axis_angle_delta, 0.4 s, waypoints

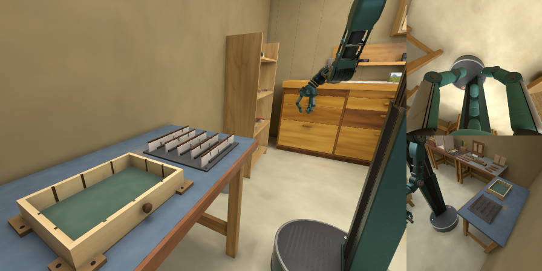R 262 -389 929, 0 0 -100, -97 -26 0, 36, tips 0 -26 152, 23 13 152, -23 13 152. Base. Camera 125 960 1174, 54 -77 -33, -82 -57 -1

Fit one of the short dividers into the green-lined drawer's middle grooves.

position: 0.0 0.1 0.0; gripper: 3.6; thumb: 0.0 0.0 0.0; index: 0.0 0.0 0.0; middle: 0.0 0.0 0.0
base: 0.0 0.0 12.2
